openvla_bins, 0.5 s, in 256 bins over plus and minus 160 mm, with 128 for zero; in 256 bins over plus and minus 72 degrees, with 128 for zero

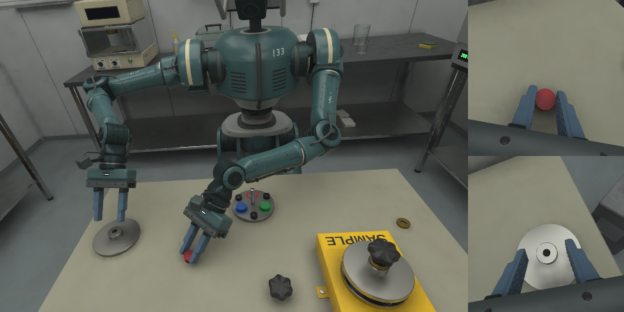R -317 154 668, -2 100 -9, -99 -1 16, 52. L -105 230 621, -44 90 1, -72 -36 60, 26. Base. Camera 552, -8 -82 -57

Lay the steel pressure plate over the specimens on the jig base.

128 128 128 128 128 128 121 127 95 139 128 129 129 53 128 128 128
